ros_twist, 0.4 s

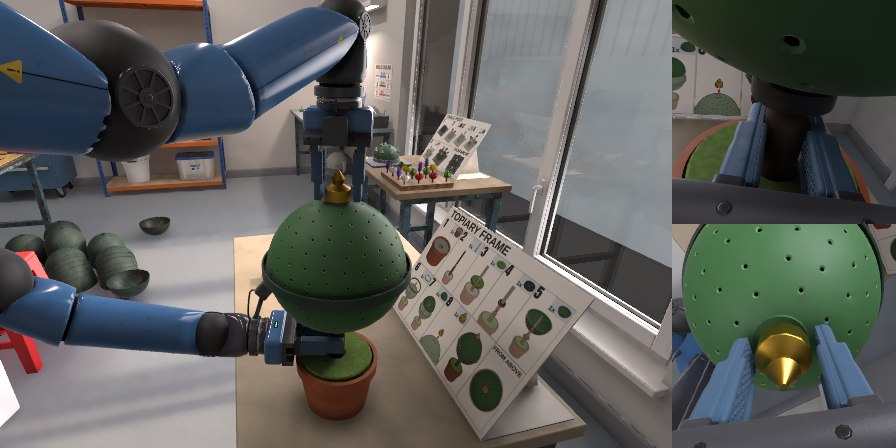R 635 145 413, 0 0 -100, 85 -53 0, 48. L 635 146 136, 92 -39 -4, -39 -92 0, 29. Base. Camera 405 -367 595, 37 84 -39, 92 -40 1

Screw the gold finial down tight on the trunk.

right_twist: {linear: {x: 0.000, y: 0.000, z: 0.001}, angular: {x: 0.00, y: 0.00, z: 1.87}}
right_gripper: {position: 0.048}
left_twist: {linear: {x: 0.000, y: 0.000, z: 0.000}, angular: {x: 0.00, y: 0.00, z: 0.00}}
left_gripper: {position: 0.000}
cmd_vel: {linear: {x: 0.000, y: 0.000}, angular: {z: 0.000}}
